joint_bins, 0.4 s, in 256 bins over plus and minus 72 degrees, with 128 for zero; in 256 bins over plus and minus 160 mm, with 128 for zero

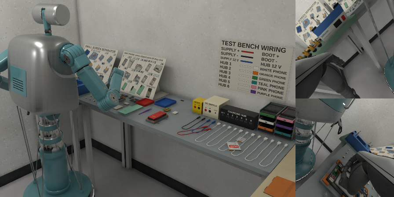R joints 20 32 -26 118 67 -86 -50, 353 -130 832, 2 3 -100, -5 100 3, 0, tips 18 38 106, 20 51 108, 7 44 64. L joints -66 -9 23 129 60 -29 -56, 80 305 720, 0 0 -100, -100 -1 0, 96, tips 15 12 123, 21 -106 124, 4 -106 125. Torso joints 295. Base. Camera -846 -1575 1543, 70 62 -36, 66 -75 -1

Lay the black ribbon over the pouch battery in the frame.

126 128 128 124 126 132 125 0 128 128 128 128 128 128 128 128 128 128 128 128 128 128 128 128 255 128 128 128 128 128 128 128 128 128 128 128 128 128
